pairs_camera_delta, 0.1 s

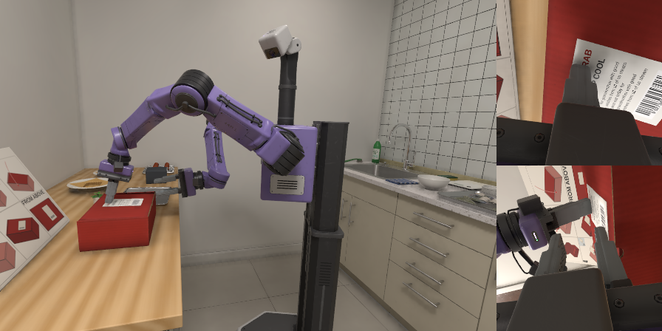R -314 75 910, -96 15 -23, 10 97 21, 34. L -459 110 860, -28 95 11, 92 24 30, 0. Base. Camera 379, 3 -98 -18

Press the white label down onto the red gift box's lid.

R: position x=+29 y=-28 z=+29 rotation rx=+0.0 ry=+0.5 rz=+0.1 grip=+6 | L: position x=+18 y=-13 z=+3 rotation rx=+0.1 ry=+0.0 rz=-0.1 | base forward=+0 left=+0 turn_left=+0.0
